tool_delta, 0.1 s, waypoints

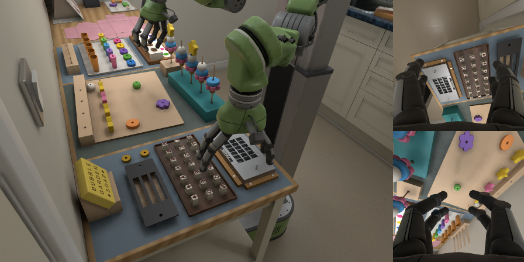R -159 378 932, -26 96 1, -56 -14 -82, 41, tips 18 -28 146, 18 29 147, -18 28 147, -18 -29 146. L 95 428 432, 0 100 0, -99 0 -16, 126, tips 18 74 147, 18 -74 147, -18 -74 147, -18 74 147. Base. Camera 576, 1 64 77, 100 -2 0

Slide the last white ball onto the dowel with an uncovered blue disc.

R452537551492487476501t500500500i500500500m500499500r500500500 L500499500500500500500 B500500500
